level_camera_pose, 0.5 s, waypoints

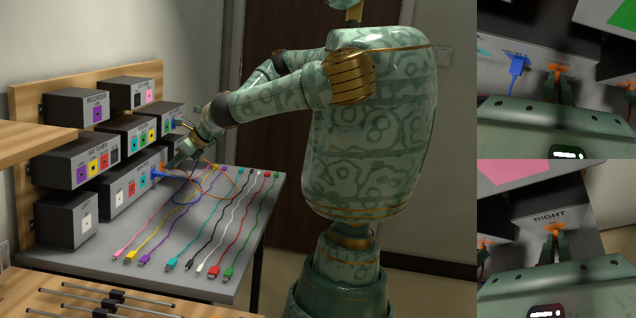R -153 470 1602, -65 75 15, 22 0 97, 9. L -190 471 1442, -65 75 15, 22 0 98, 9. Base. Camera 531, 2 29 96, 100 -7 0
R462618651435575515522500597009 L453618610435575515522500598009 B500500500

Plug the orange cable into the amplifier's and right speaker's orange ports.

R457618652434574514520499598000 L448618612434573514521500598000
